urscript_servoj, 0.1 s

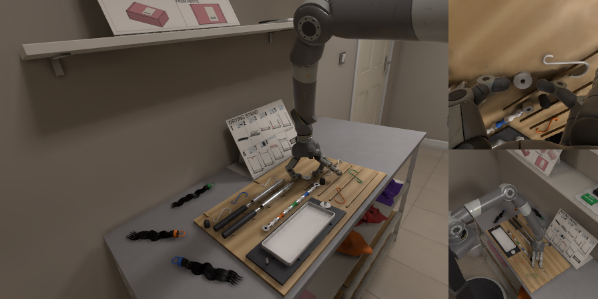R joints 16 76 -29 87 42 37 68, 488 -353 22, -6 -4 -100, -86 -51 7, 44, tips 0 -34 158, 30 124 157, 0 33 160, -30 124 157. Torso joints 991. Base. Camera 314 541 588, 49 -76 -42, -86 -49 -12
servoj([0.2792, 1.3251, -0.5030, 1.5264, 0.7393, 0.6469, 1.1793])
rq_move(181)
set_thumb([0.000, -0.034, 0.158])
set_index([0.030, 0.124, 0.157])
set_middle([0.000, 0.033, 0.160])
set_ring([-0.030, 0.124, 0.157])
set_torso([0.991])
set_base([0.000, 0.000, 0.0000])

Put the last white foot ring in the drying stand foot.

servoj([0.2820, 1.3304, -0.4994, 1.5228, 0.7445, 0.6398, 1.1787])
set_thumb([0.000, -0.035, 0.158])
set_ring([-0.030, 0.124, 0.158])
set_base([0.000, 0.000, 0.0005])
